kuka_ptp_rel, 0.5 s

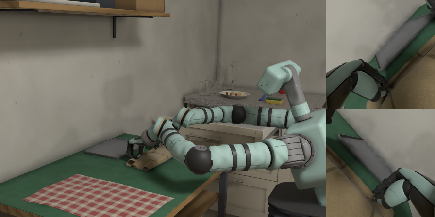R joints 114 23 -72 63 66 -85 96, 754 62 841, 25 0 -97, 97 0 25, 0, tips 11 33 103, 18 39 105, 3 46 104. L joints 90 67 -54 91 69 -72 71, 754 247 838, 25 0 -97, -97 0 -25, 0, tips 15 -29 103, 18 -41 104, 5 -35 104. Torso joints 72. Base. Camera -64 1600 1369, 44 -87 -20, -89 -46 3

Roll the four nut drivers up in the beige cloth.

R: PTP_REL {A1 0.04, A2 -0.10, A3 -0.02, A4 -0.16, A5 0.01, A6 0.06, A7 -0.06}
L: PTP_REL {A1 0.07, A2 -0.07, A3 -0.03, A4 -0.07, A5 -0.19, A6 -0.03, A7 -0.04}
